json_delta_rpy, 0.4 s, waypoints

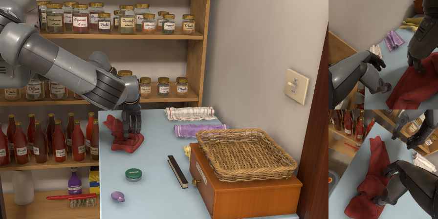R 430 126 35, -5 -24 -97, 25 94 -24, 72, tips 17 3 123, 28 91 125, 6 91 124, -17 91 121. L 438 277 103, 9 0 -100, -99 -8 -9, 49, tips 16 -14 123, 27 -80 124, 6 -80 124, -16 -80 121. Base. Camera 342 -1144 630, 17 92 -36, 99 -16 4

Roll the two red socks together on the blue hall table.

{"right": {"position": {"x": -0.3, "y": 0.6, "z": 5.2}, "grip": 0.78, "thumb": {"thumb_x": 0.1, "thumb_y": -1.2, "thumb_z": -0.1}, "index": {"index_x": 0.5, "index_y": 0.8, "index_z": -0.1}, "middle": {"middle_x": 0.0, "middle_y": 1.0, "middle_z": -0.1}, "ring": {"ring_x": -0.5, "ring_y": 0.8, "ring_z": -0.1}}, "left": {"position": {"x": 0.0, "y": -0.1, "z": 0.2}, "rotation": {"roll": -0.1, "pitch": 0.0, "yaw": -0.2}, "grip": 0.52, "thumb": {"thumb_x": 0.1, "thumb_y": -0.2, "thumb_z": 0.0}, "index": {"index_x": -0.2, "index_y": 0.6, "index_z": 0.0}, "ring": {"ring_x": 0.2, "ring_y": 0.8, "ring_z": 0.0}}, "base": {"forward": 0.1, "left": 0.0, "turn_left": 0.0}}
